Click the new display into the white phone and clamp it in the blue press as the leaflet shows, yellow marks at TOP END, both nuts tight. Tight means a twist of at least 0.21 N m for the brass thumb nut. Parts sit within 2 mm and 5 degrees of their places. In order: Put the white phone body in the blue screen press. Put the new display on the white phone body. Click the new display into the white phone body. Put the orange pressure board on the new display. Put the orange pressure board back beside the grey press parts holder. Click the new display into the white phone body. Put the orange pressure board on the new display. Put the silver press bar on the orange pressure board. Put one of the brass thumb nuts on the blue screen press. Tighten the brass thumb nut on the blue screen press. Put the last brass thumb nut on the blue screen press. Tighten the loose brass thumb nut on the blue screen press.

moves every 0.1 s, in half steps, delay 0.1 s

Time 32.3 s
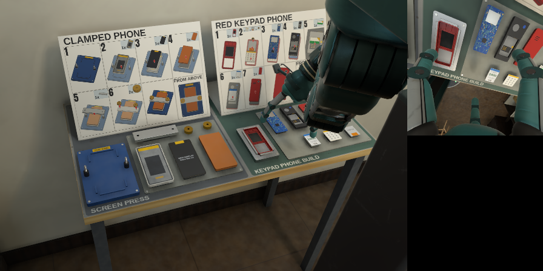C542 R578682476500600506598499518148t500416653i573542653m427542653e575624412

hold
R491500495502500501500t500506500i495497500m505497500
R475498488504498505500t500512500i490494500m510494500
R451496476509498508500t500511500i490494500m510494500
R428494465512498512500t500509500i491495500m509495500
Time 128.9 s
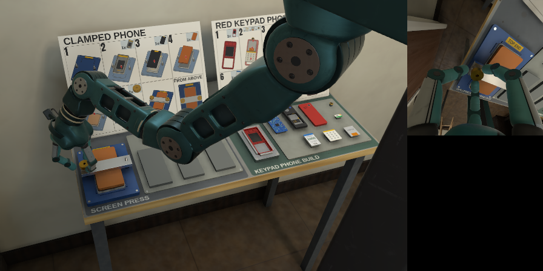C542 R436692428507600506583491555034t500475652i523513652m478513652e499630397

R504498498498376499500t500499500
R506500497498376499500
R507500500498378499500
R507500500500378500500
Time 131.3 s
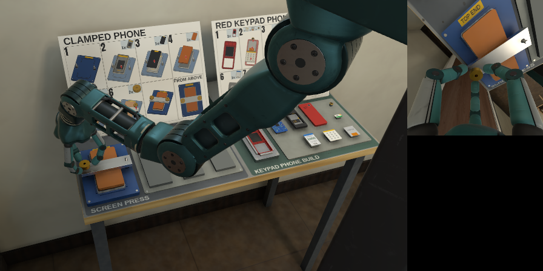C542 R436692429507600495574492433036t500474652i523513652m477513653e503636388

hold
hold
R502500501500502500500t500502500i498499500m503498500
R502500501500506500500t500504500i496498500m505497500
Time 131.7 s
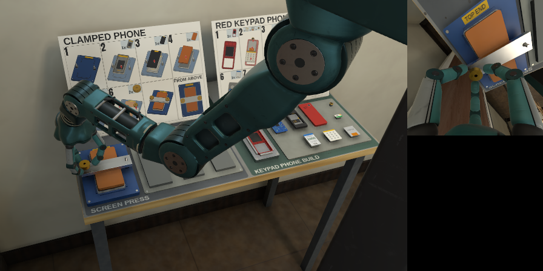C542 R436692429507600495577491436036t500474652i523513652m477513653e503636388

R503500499500508500500t500504500
R500500500500512500500t500504500i496498500m505497500
R500500500500518500500t500504500i496498500m505497500
R499498502500528500500t500504500i496498500m501500499
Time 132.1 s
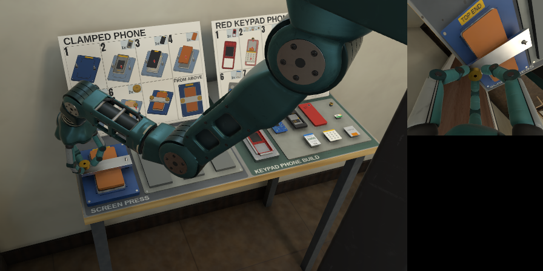C542 R437692429506600494570491430026t500479652i519511652m482511653e503636388

R498498503500548500500t500501500i499500500m503498499
R499500506500570500500t500504498i494497497m508495496
R501500505500594500500t500507496i489494494m514492493
R503498506501614498500t500509496i487492493m516491492
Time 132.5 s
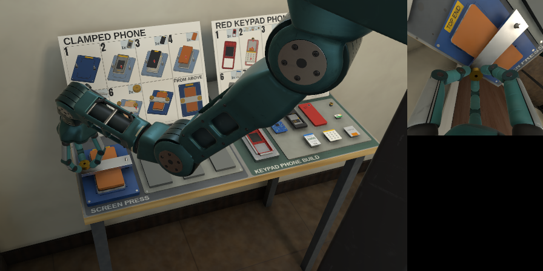C542 R437692430503600491531491405023t500482652i518510652m482510653e499634388

R504498505501624498500i487492493
R504496505503626499500m516491492
R505496503503626499500
R506498501500626500500
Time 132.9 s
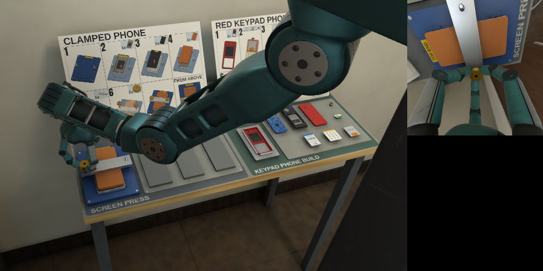C542 R437692430495600493447491416022t500483651i518510652m483510653e490626391

R507498500500626500500
R506496497498626499500
R505496496498626499500
R505498496498626499500
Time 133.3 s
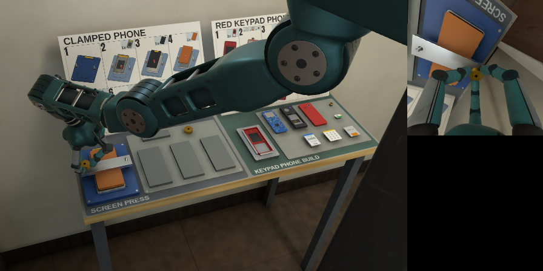C542 R437692429491600500401491489022t500482651i518510652m483510653e482614398

R503496495498628499500
R501496494497628501500e498468536
R500498493497628501500
R499498495496626502500
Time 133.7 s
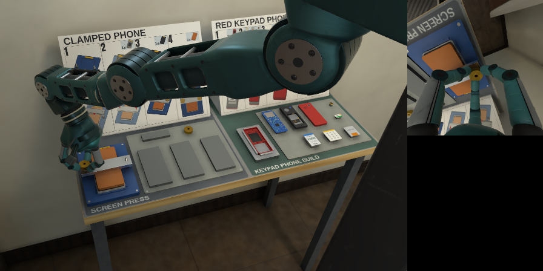C542 R437692428494600508430490570022t500482652i518510652m483510653e480607404

R497498494498626503500
R496498495498626503500
R493498496498626503500
R492498498498626503500
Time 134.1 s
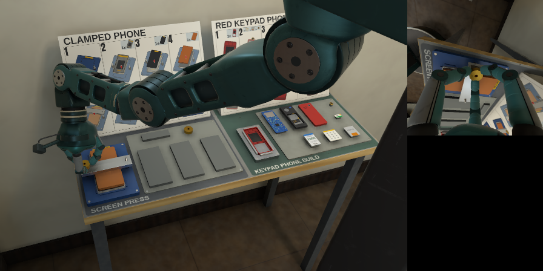C542 R437692428502599510511490599022t500482652i518510652m483510653e490620403

R494498499500626504500
R493498500500626504500
R492498502501626503500
R494498503501626503500
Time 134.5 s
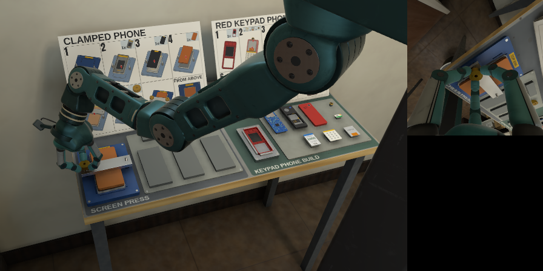C542 R436693429509599505584490553022t500482652i518510652m483510653e499630397

R495498504502626504500
R497498505502620504500
R501498503502592504500
R503500502503562502500
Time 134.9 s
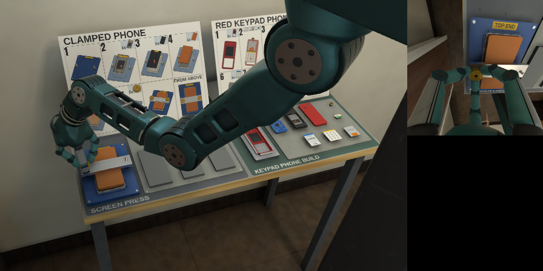C542 R436693429509600498597491476022t500482652i518510652m483510653e504635391

R503500499502532501500
Rt500504498i491496496m512494494
Ri491496496m512494494
Rt500505498i491496496m512494494
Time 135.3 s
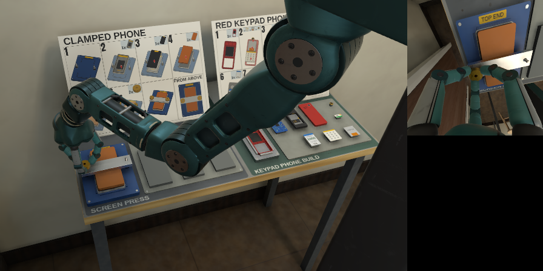C542 R436693429508600497592492463022t500481652i518510652m483510653e505636390

R502500501i491496496m511494494
hold
R502500501500498500500t500503499i496498498m506497498
R502500501500494500500t500499500i500500501m500500501
R500498500500484500500i501500500m499500500
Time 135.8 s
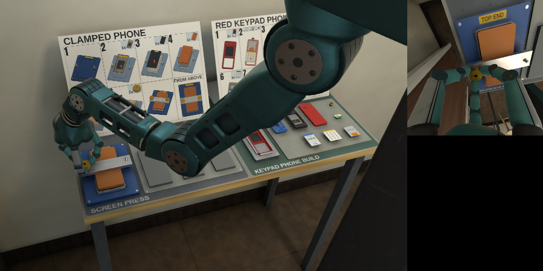C542 R436693429508600497593492464023t500481652i518510652m482510653e505636390

R500498500501472498500t500498500i501501500m499501500
R498498499501452498500t500498500i502501499m499501499
R495496497498428499500t500497500i503502500m498501500
R495496497498404499500t500497500i503502500m497502500
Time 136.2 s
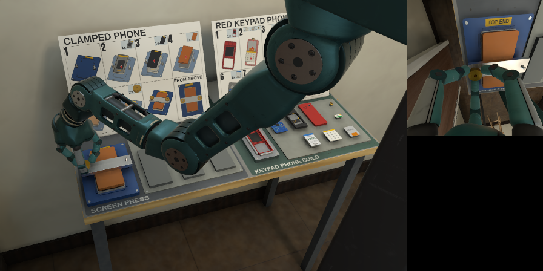C542 R436692429509600500598491483027t500479652i519511652m481511653e504636391

R498496496498388499500m498501500
R500498496500380500500t500498500m498501500
R500498496500376500500
R504500498498376499500
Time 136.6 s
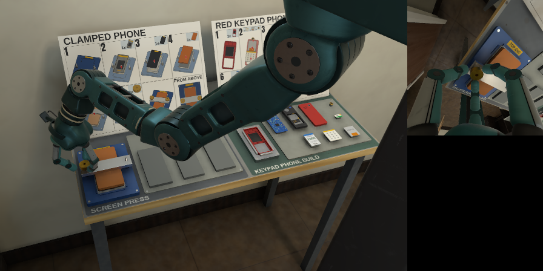C542 R436692428507599507577490563033t500476652i522513652m478513653e498629398

R504500498498376499500t500499500
R505500499498378499500m500500499
R505498499498376499500
R506498501498376499500
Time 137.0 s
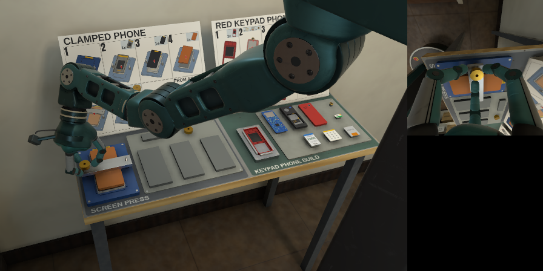C542 R437692428500600510500490600034t500475652i522513652m478513653e489618403

R505498503498376499500
R505498503501376498500
R504498505501376498500
R502500504501376498500
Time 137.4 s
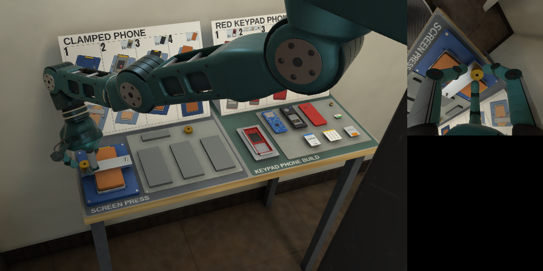C542 R438692428493600506423491563034t500474652i522513652m478513652e480608404

R501500505501376498500
R501500505501376498500
R499500506502376501500
R496500507502376501500
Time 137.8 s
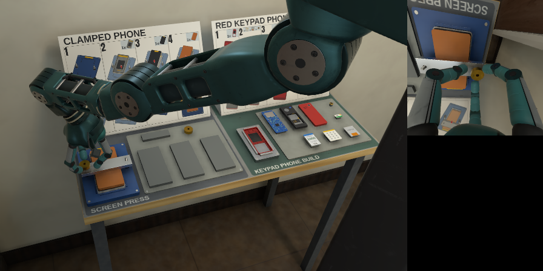C542 R438691429492600498402491481034t500474652i522513652m478513652e483616397

R497502505502376501500
R495500504502376501500
R495502501502376501500
R493500500502376501500
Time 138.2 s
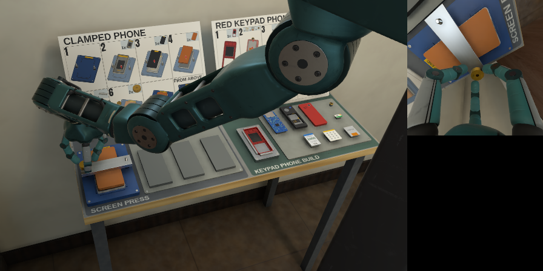C542 R437692430496600492453491412034t500474652i522513652m478513652e492628390

R493500500502376501500
R496500500500378500500
R498502496500378500500
R499502495502394501500
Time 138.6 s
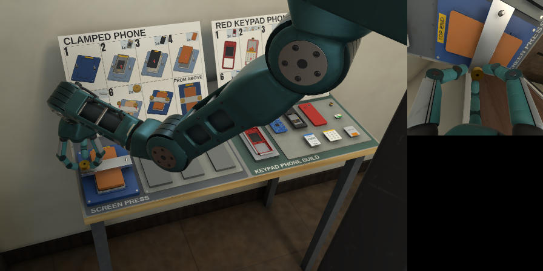C542 R436692430503600491527491404034t500474652i522513652m478513652e498633388

R503504495501424503500
R505504496499456502500
R504504498500480500500
hold
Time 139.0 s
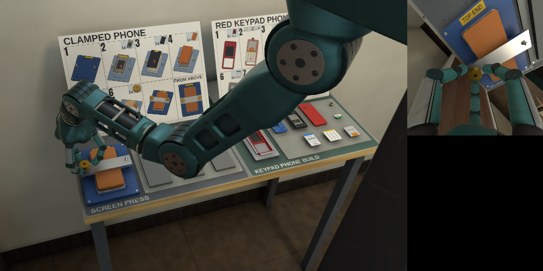C542 R437692429507600495576491436034t500474652i522513652m478513652e504636388

hold
R498500499499504502500t500502500i498499500m502499500
R498502499500506500500t500504500i496498500m504498500
R500502500500508500500t500504500
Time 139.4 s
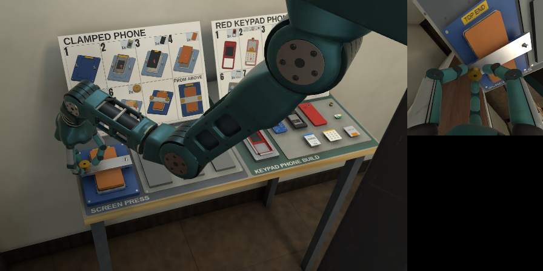C542 R436692429506600495576492436033t500475652i521512652m479512652e504636388

R500500500500512500500t500504500i496498500m504498500
R499498502500520500500t500504500i496498500m504498500
R499498502500528500500t500504500i496498500m501499500
R498498503500548500500t500504500i500500499m499500500
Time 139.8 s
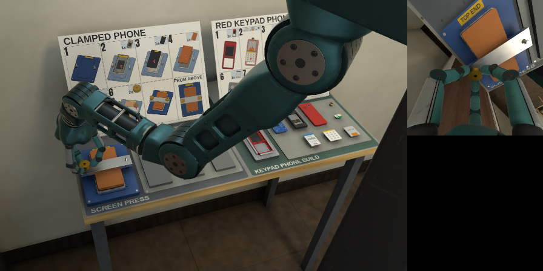C542 R436693429506600494569492428025t500480652i518511653m482511653e503636388

R500500504500570500500t500502499i496498498m504498498
R501500505500594500500t500505497i491495495m511494495
R504498505500614500500t500508496i485491493m516491493
R502498504500624500500t500508496i485492493m517490492
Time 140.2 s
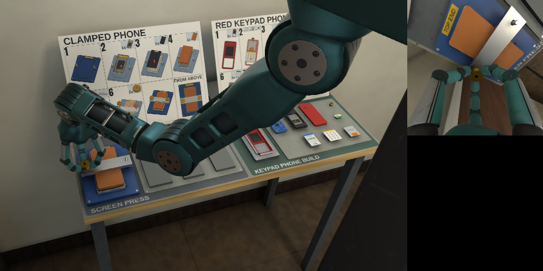C542 R437693430502600492521491403023t500483651i518510652m481511653e497632388

R503498502500626500500i485492493
R504498500500626500500m516491492
R504498500501626498500i485492492m516492492
R504498498501626498500i485493493m516492492
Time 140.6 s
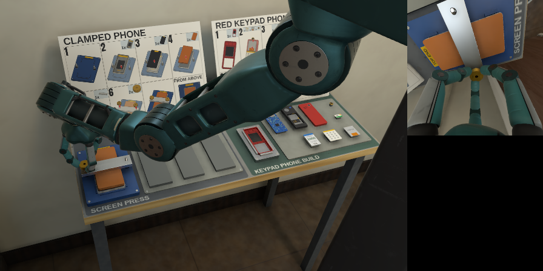C542 R437693430494600493437491423022t500484651i518510652m482511653e488623392

R502498497500626500500i485493493m516492492
R502498497499626502500i485493493m516492492
R502496497497626501500i485493493m516492492
R500498496497626501500i485493493m517492492
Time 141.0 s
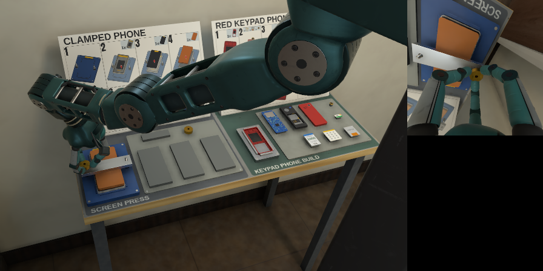C542 R438693429491600502400491500022t500483651i518510652m482511653e480611400

R499498495498626499500i484494493m517492492
R499498495497628501500i484494493m517492492
R496498495499628502500i484494493m516493492
R495498497498626503500i484494493m517493492
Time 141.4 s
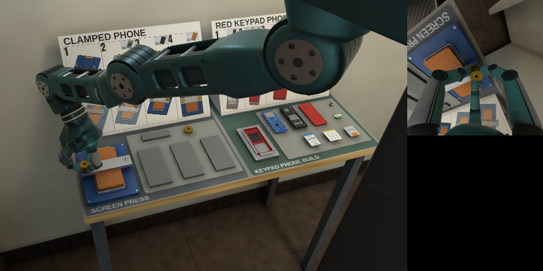C542 R437693428495600508438490578022t500483651i517510652m482511653e482610404

R495498497498626503500i484494493m517493492
R494498499498626503500i484495493m517493492
R494498499498626503500t500506497i484495492m517493491
R495498501500626504500i483495492m517493491
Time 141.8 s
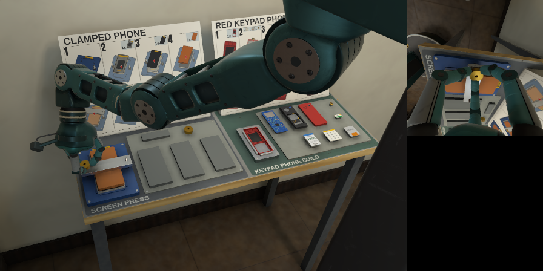C542 R436693428504599510521490597022t500483651i517510652m482511653e493623402

R495498501500626504500i484495493m517493492
R494498503500628504500i484495493m517493492
R495498504502628504500i484495493m517493492
R498498503502626504500t500506498i484495493m517493492
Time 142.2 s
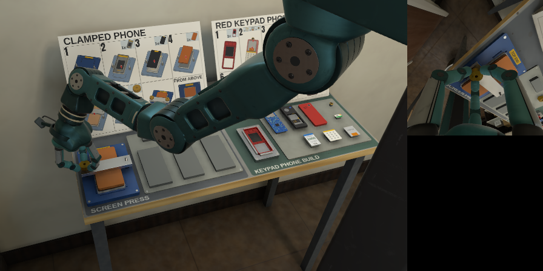C542 R436693429510599504589490544022t500483651i517510652m482511653e501632395

R500498504502620504500i484495493m517493492
R502500501502594504500i484495493m517493492
R504500500502562504500i484496492m517493491
R504500498502530501500i484496492m518493491
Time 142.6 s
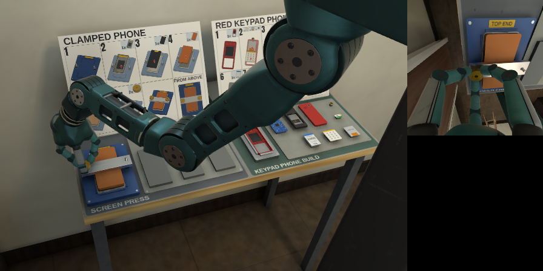C542 R436693429509600498595491471022t500483652i517510652m482511653e504636390

Ri483496492m518493491
R504500498500502500500i484496493m517493492
Ri484496493m517493492
Ri484496493m517493491
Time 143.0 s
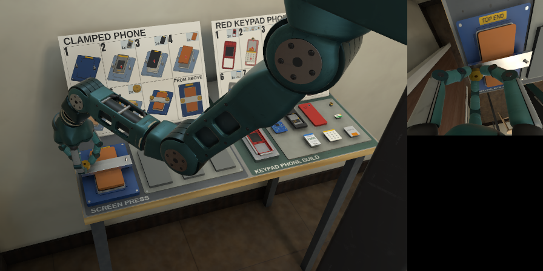C542 R436693429508600497592491463022t500483652i517510652m482510652e504636390

R501498498500500500500i484496493m517493491
Ri484496493m517493491
Rt500506497i484496493m517494492
Ri484496493m518494491
R501498498500500500500i484496493m518494491
Ri483496493m518494492
Ri483496493m518494492
Ri483496493m518494492
Rt500505498i485495493m517494492
R501500498500496500500t500503499i492498497m508497497
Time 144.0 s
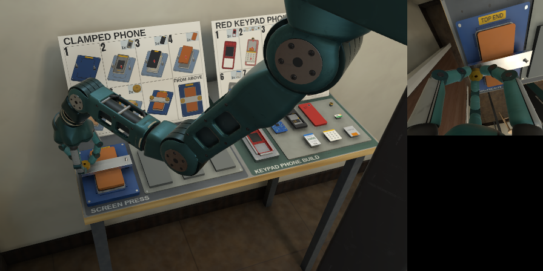C542 R436693429508600497592491462022t500483651i517510652m482511653e504636390

R501500498500492500500t500499500i501500500m501500500
R501500498500482500500m499500500
R501500498500470500500t500498500i501501500m499501500
R499498497500448500500t500498500i501501500m498501500
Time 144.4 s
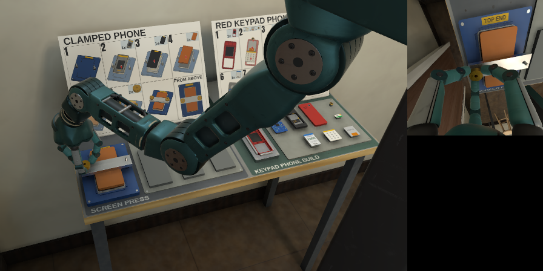C542 R436693429509600499596491474026t500480652i519511653m480511653e504636390

R497496498498424499500t500497500i503502500m497502500
R495496497498402499500t500497500
R496496495498386499500
R499498495499378502500t500498500
